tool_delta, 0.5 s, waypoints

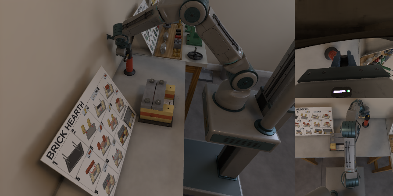R -106 547 969, -1 80 60, 17 -59 79, 21. Base. Camera 683, 4 68 73, 100 -6 0

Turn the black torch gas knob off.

R500500500499500500513 B500500500
